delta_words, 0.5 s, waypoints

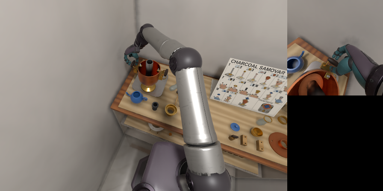R -69 630 622, 11 99 -8, -95 13 29, 31, tips 15 24 125, 23 69 125, 6 70 125, -10 40 63, -21 39 56. Base. Camera 857, 0 86 51, 100 0 0

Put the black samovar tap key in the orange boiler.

R left 1 up 30 away 1 close 1t500500500i500500500m500500500r500500503l501500503 B500500500
